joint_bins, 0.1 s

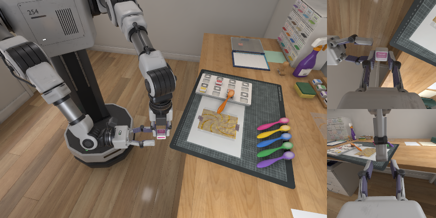R joints 88 -19 56 134 -66 22, 720 132 74, 50 87 0, 87 -50 0, 47. L joints 104 -8 38 2 -65 -24, 740 164 101, 0 0 -100, 50 86 0, 32. Torso joints 653. Camera 1057 -26 601, -59 37 -72, 54 84 0

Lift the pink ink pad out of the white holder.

128 128 128 128 128 128 124 128 128 127 128 128 128 64 128
